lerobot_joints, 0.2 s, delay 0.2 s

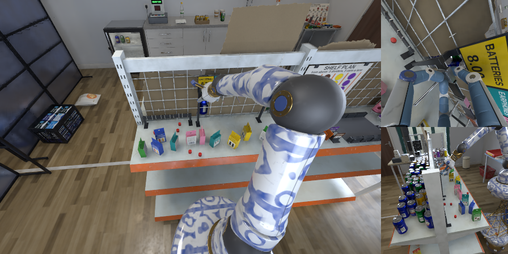R joints 34 20 37 106 -33 12 83, 664 -10 212, 73 5 -68, 39 -85 35, 9, tips 0 -10 131, 14 9 149, -10 4 131. Torso joints 558. Base. Camera 18 142 682, 68 -8 -73, -11 -99 0
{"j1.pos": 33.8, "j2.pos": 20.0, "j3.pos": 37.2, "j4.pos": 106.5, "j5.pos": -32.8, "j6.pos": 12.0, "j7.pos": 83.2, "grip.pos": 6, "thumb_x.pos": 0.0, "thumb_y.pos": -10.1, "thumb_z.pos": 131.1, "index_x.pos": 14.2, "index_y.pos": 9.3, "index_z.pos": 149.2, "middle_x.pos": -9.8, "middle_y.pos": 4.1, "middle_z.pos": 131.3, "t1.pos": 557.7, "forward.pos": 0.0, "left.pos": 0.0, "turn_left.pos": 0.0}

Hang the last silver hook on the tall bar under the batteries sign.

{"j1.pos": 33.1, "j2.pos": 20.1, "j3.pos": 36.3, "j4.pos": 106.6, "j5.pos": -33.3, "j6.pos": 11.4, "j7.pos": 83.7, "grip.pos": 10, "thumb_x.pos": 0.0, "thumb_y.pos": -11.2, "thumb_z.pos": 133.0, "index_x.pos": 20.2, "index_y.pos": 13.4, "index_z.pos": 148.3, "middle_x.pos": -8.8, "middle_y.pos": 5.7, "middle_z.pos": 132.3, "t1.pos": 557.6, "forward.pos": -0.1, "left.pos": 0.0, "turn_left.pos": 0.0}
